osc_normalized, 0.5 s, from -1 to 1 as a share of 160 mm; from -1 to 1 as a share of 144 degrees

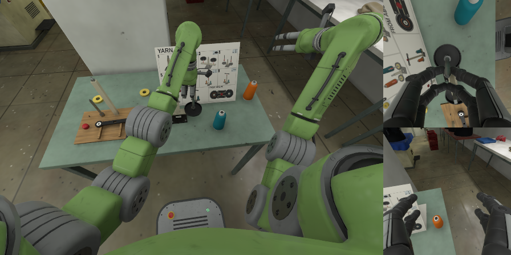R 622 -471 348, 83 -17 -53, -21 -98 -1, 116, tips 18 -66 147, 18 66 147, -18 66 146, -18 -66 147. L 589 -59 161, 0 0 -100, -97 25 0, 6, tips 18 11 145, 18 -11 145, -18 -5 143, -18 5 143. Base. Camera 103 -11 656, 53 -6 -85, -12 -99 0

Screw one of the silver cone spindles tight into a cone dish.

[0.000, 0.000, 0.000, 0.000, 0.000, 0.000, -0.85, 0.000, 0.000, 0.000, 0.000, 0.000, 0.000, 0.000, 0.000, 0.000, 0.000, 0.000, 0.000, 0.075, -0.085, 0.002, 0.001, -0.003, -0.437, 1.00, 0.000, 0.000, 0.000, 0.000, 0.000, 0.000, 0.000, 0.000, 0.000, 0.000, 0.000, 0.000, 0.000, 0.000, 0.000]
